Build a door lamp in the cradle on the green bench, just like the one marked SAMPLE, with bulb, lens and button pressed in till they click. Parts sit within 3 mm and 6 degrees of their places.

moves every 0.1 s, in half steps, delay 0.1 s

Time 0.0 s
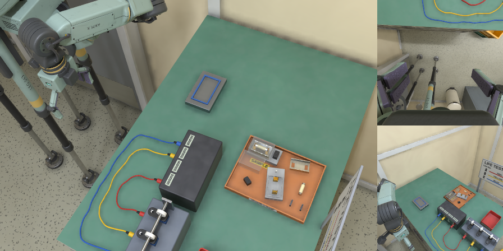C560 R401728406500600500456500410120e455703469

hold
B504499500
B513495500
B527490500
B540485500
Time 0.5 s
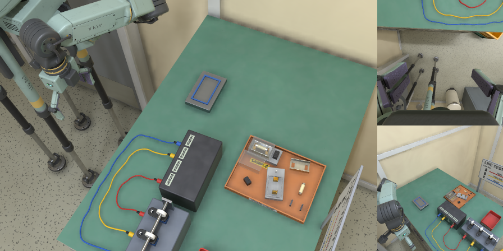C560 R404728402500600500456500410120e458703465

B550481500
B555479500
B558478500
B559478500
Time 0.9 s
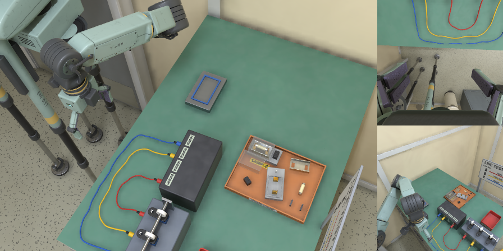C560 R421728385500600500456500410120e475703448

B554480500
B546483500
B535486500
B523491500
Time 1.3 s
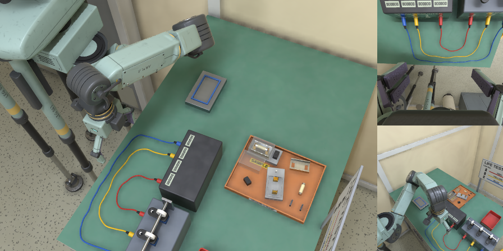C560 R436728369500600500456500410120e489703432

B509496500
hold
hold
hold
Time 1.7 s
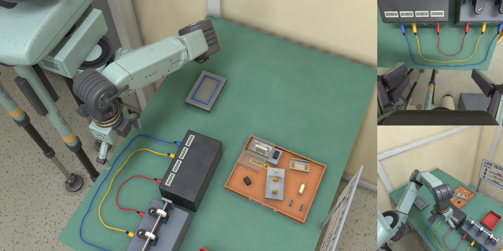C560 R437728367500600500456500410120e491703430

hold
hold
hold
E508509
E528532
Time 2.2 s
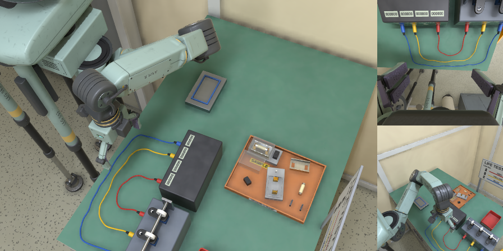C560 R437728367500600500456500410120e491703430

E555562
E576585
E578588
E560568
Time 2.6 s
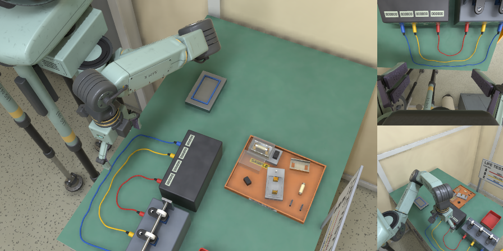C560 R437728367500600500456500410120e491703430

hold
hold
hold
hold
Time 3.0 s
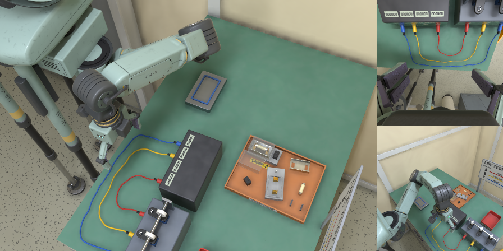C560 R437728367500600500456500410120e491703430

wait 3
R504500499500498500500
R508500500500496500500
R514500498500494500500
R520502498500490500496
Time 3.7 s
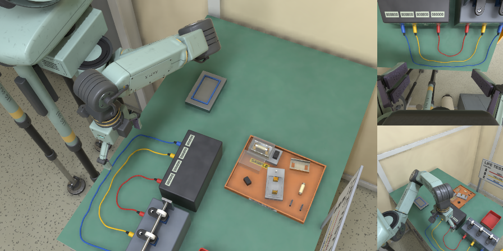C560 R438728367500600500457500410120e491703431

R529502497500486500500
R537502497500482500493
R543502497500478500500
R551502497500474500496
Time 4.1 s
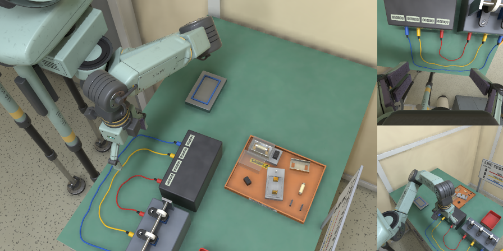C560 R445729366500600500467500405112e492704435

R557500495500472500500
R565500495500468500495
R569502493499468498500
R571502493499466498494
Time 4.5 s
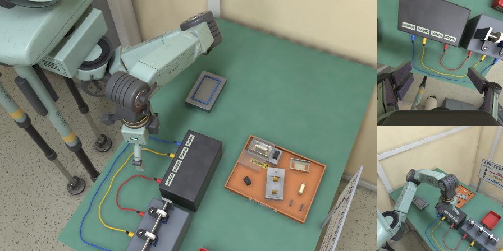C560 R457729365499600500488500401105e493705441

R569502493500466500500
R571502493500464500494
R573504492499464498500
R571504493499466498495
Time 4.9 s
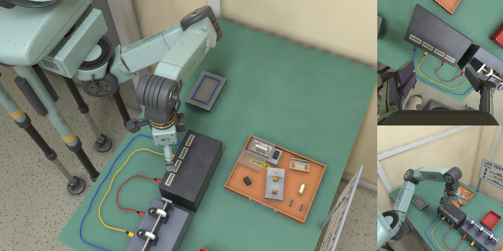C560 R474729364499600500517500401096e493705444

R571506493499466498500
R571510493499464498495
R571512493499464498500
R570512495500464500494
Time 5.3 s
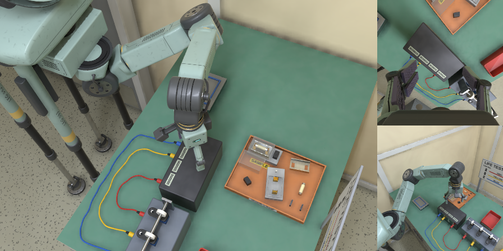C560 R487731363500600500539500408088e493706446

R569516493500466500500
R569518493499466498495
R569522491499466498500
R567524492499464498495
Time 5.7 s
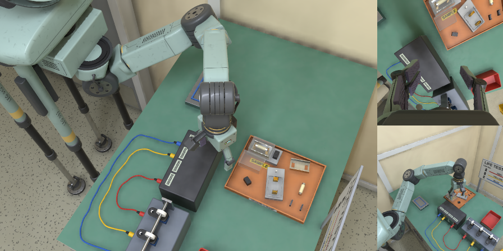C560 R502734362499600500561500420080e493707445

R566528490499464498500
R564530491499466498495
R562534491499466498500
R560536492499466498500
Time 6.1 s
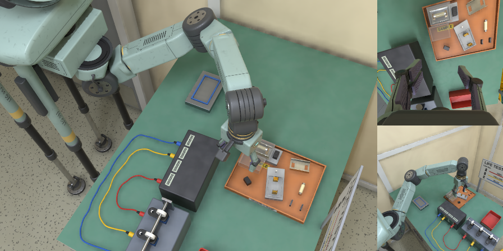C560 R516740360499600500579501438072e494709442

R558536492499466498500
R556534493500468500500
R553532494500470500500
R546530494499472498500
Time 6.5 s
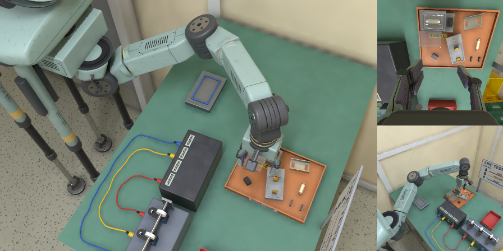C560 R530749359499600500593501462072e496712438

R538524495499478498500
R532522496499480498500
R526518496499484498500
R520514496499488498500
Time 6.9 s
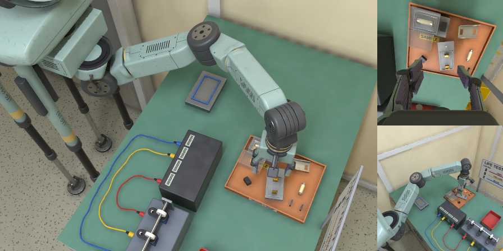C560 R536753358500600500597500475072e496714435

R514508498
R508504500500496500500
R504502499
hold
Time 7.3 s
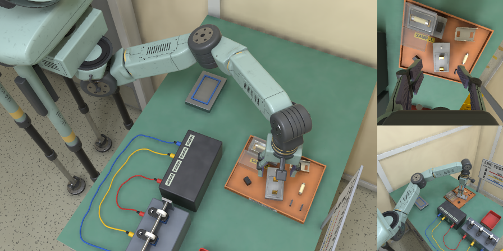C560 R539755357500600500598500480072e497715434

R500500500
hold
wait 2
R500506500
R502512499
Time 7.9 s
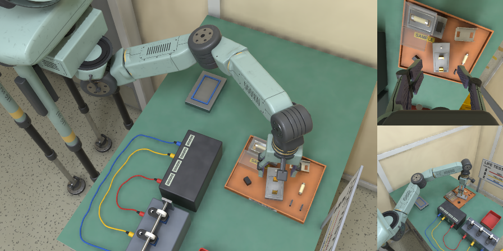C560 R539755357500600500598500480072e497715434

R504524499
R504532499500500500497
R504540499
R504540501500498500500
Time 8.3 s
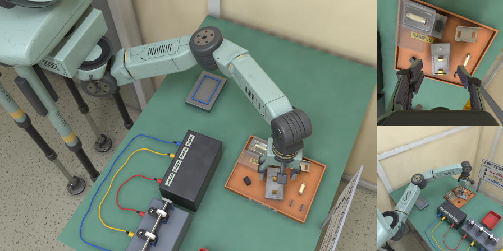C560 R540761357500600500598500480069e498718435

R504542501
R504540499
R501540497
R500538500
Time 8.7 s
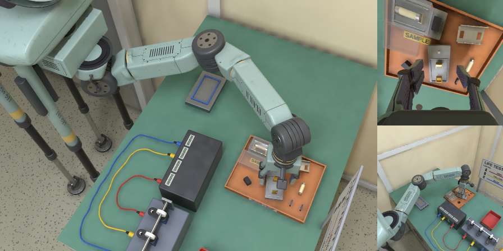C560 R540770357500600500598500481069e499722436

R500528500
R500516500
R500508500
hold
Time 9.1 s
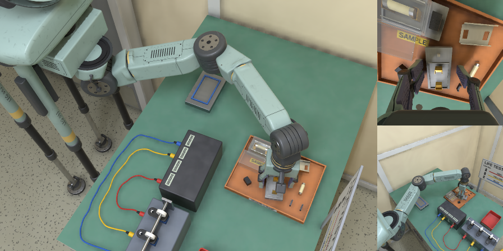C560 R540774357500600500598500481069e499724437

R500500500
hold
R500498500500500500493
R497498499
R496500499500500500487
R496500499
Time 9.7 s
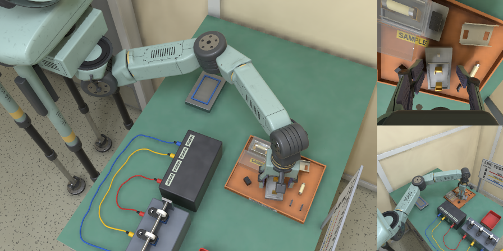C560 R540774357500600500598500481062e499724437

hold
hold
R500500500500500500494
hold
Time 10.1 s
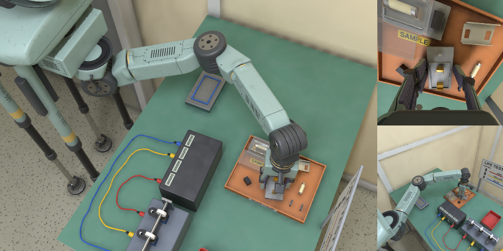C560 R540774357500600500598500481052e499724437

hold
hold
R500500500500500500494
hold
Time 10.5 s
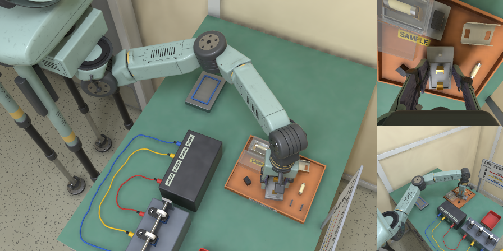C560 R540774357500600500598500481050e499724437

hold
hold
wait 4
R500496500
R500490500
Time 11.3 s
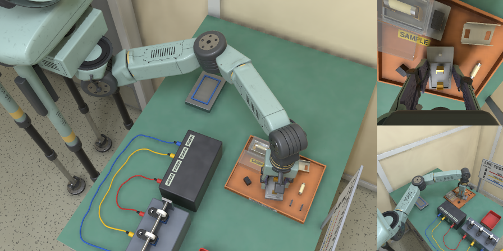C560 R540774357500600500598500481049e499724437

R500480500
R500470500
R500460500
R497450499
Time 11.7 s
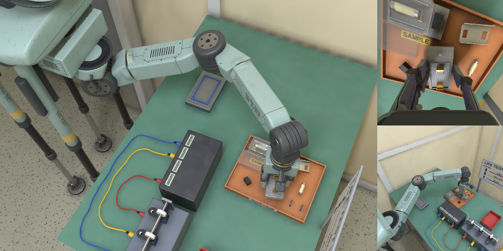C560 R540769357500600500598500481049e499721436

R498438501
R497432509
R488434529500504500500
R477440549500506500500
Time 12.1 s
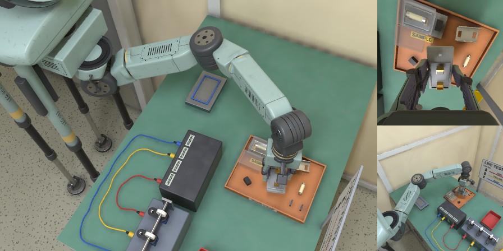C560 R539756358500600500598500481049e497715437

R470456566500508500500
R464474574501508502500
R462488581501508502500
R461494583501508502500
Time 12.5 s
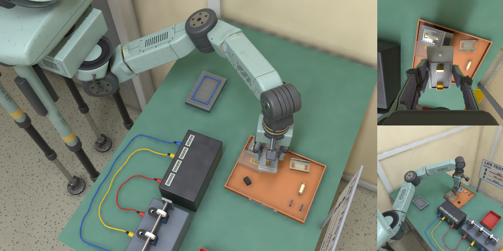C560 R532748372501600500597499475049e494711453

R462496581501508502500
R462498581501508502500
R462498581501508502500
R462498581501508502500
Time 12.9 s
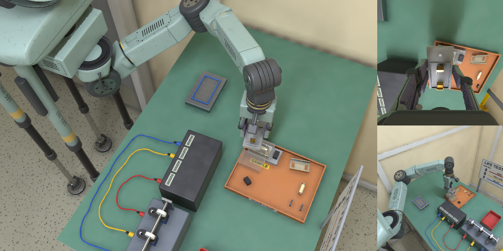C560 R524747389501600499595499469049e489711471

R460498581501508502500
R458498582503508501500e460502575
R460500581503508501500
R460502581501508502500
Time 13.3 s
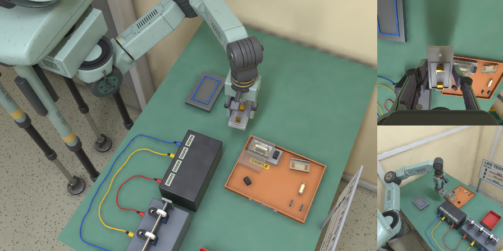C560 R516747406501600500593499464049e481712487

R460508581501508504500e455516570
R460512579501508502500e436496572
R457520576501508502500e432500571
R455526572501508502500e437514566
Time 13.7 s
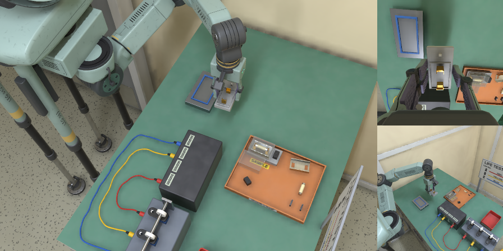C560 R507749422501600500591499459049e469713502

R457532565501508502500e440520558
R463534555501506502500e436502549
R467530548e440500542
R473526540e454512533
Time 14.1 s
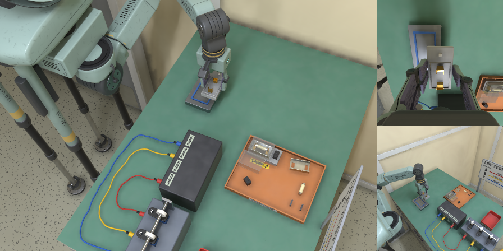C560 R497756436500600500589500454049e455716513

R478522532e468520525
R483518526e475518520
R489510518e483510514
R493506511
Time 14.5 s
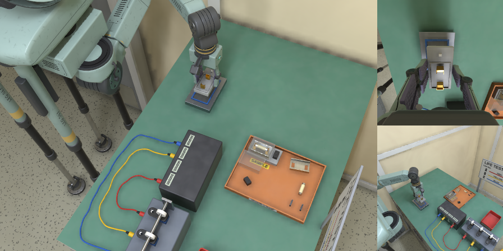C560 R494759442500600500589500454049e450719518

hold
hold
hold
R500500500
R500502500
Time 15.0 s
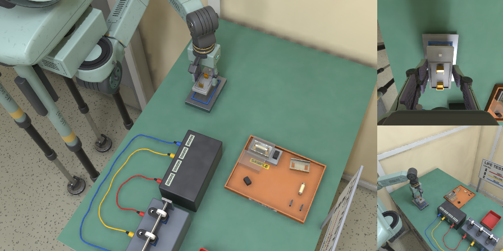C560 R493760442500600500589500454049e449719518

R500504500
R500508500
R500510500
R500512500
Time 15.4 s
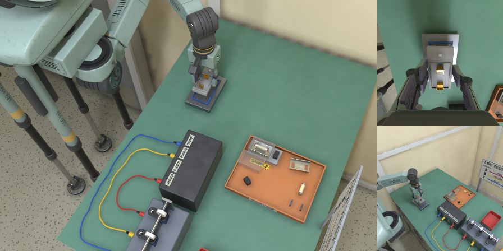C560 R493762442500600500589500454049e449720518

R502512499
R501512502
R500512500
R500512500
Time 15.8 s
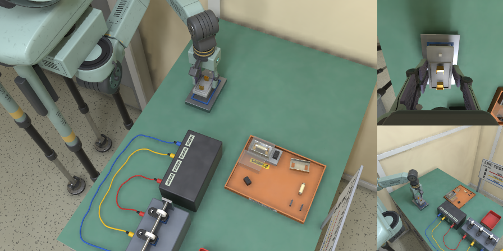C560 R493764442500600500589500454049e449722519

R500510500
R500510500
R500510500
R500512500
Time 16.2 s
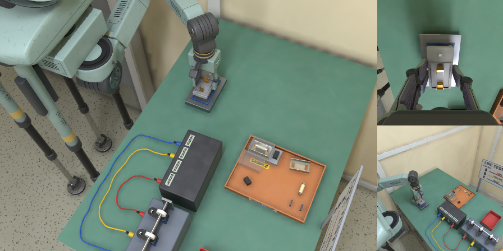C560 R493766442500600500589500454049e449723519

R500512500
R500512500
R500510500
R500508500
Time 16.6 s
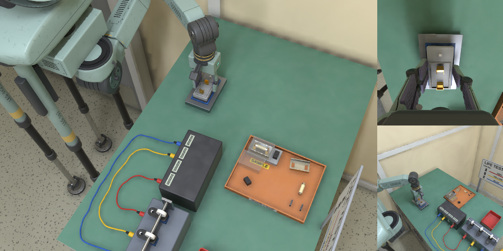C560 R493769442500600500589500454049e449724519

R500506500
R500506500
hold
R500504500
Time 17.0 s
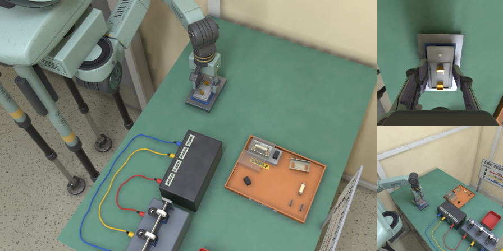C560 R493770442500600500589500454049e449724519

hold
R500500500
R501498502
hold
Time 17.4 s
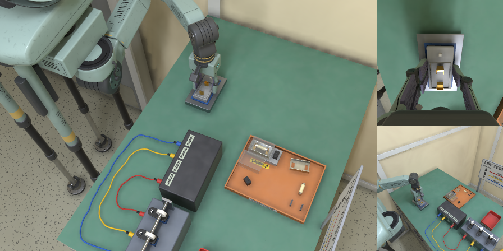C560 R493770442500600500589500454049e449725520

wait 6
R499500503
hold
R500502500
R500504500
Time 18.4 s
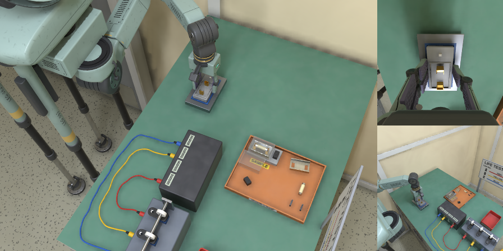C560 R493770442500600500589500454049e449725520

hold
hold
R501502502
hold
R501504502
R500500500
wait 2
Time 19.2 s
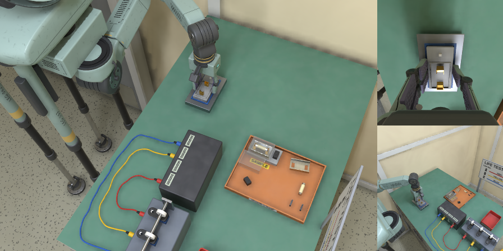C560 R493771442500600500589500454049e449725520

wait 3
R500500500500500500515
R500500500500500500504
R500500500500500500513
hold
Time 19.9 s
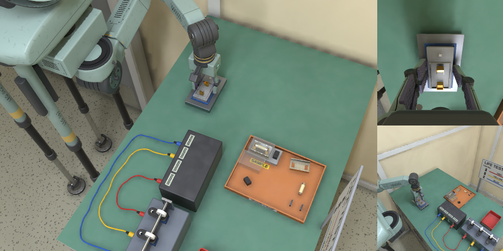C560 R493771442500600500589500454054e449725520

hold
hold
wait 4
R500498500
R500496500
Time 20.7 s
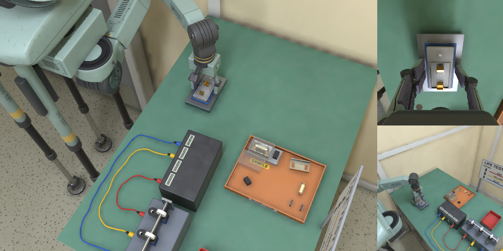C560 R493770442500600500589500454062e449725520

R500490500
R500486500
R500480500
R500476500
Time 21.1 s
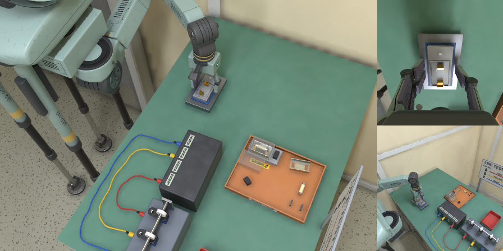C560 R493768442500600500589500454062e449723519

R501472502
R501466502
R500460500500498500500
R501456497500496500500
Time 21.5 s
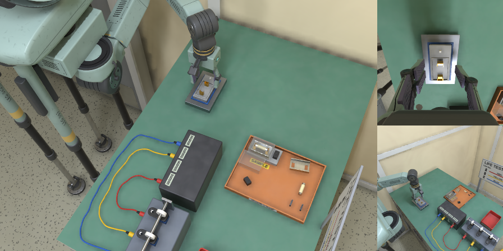C560 R493759442500600500589500455062e449720518

R506452492500486500500
R512452484500474500500
R523456474500468500500
R533464465500466500495
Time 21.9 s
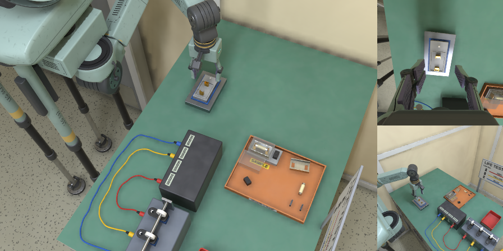C560 R497750438500600500596500472062e451712514

R538478455500466500500e546476461
R540488452500464500491e555490460
R541496450500464500500e548488460
R542498452499466498496e545488457
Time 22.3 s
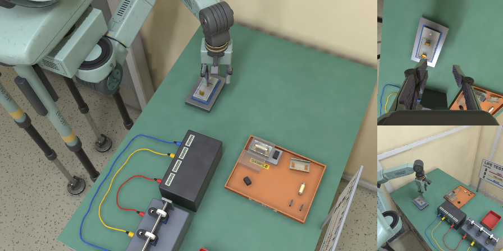C560 R504747430499600500600501494053e461707506

R541498450499466498500e543490457
R542498452499466498495
R543498451499466498500e538488453
R543498451499466498494e545506455
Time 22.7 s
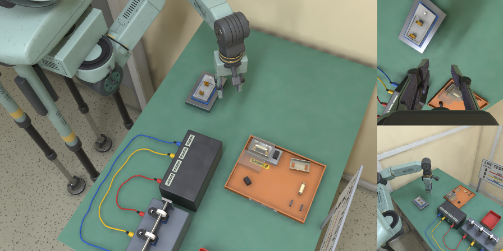C560 R513747419500600500598500519045e470705496

R541500450500466500500e544508453
R539500450500466500494
R540500452499466498500
R541498450499464498495
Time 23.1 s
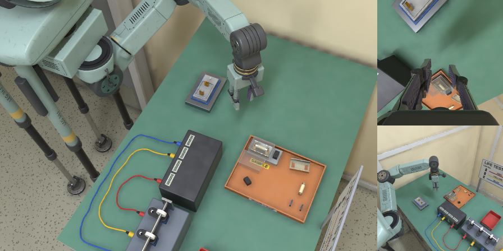C560 R522747409499600500590500543036e478704485

R541500450499466498500e537510449
R541500450499466498495e540518448
R540502452499466498500e530510449
R540500452499464498495
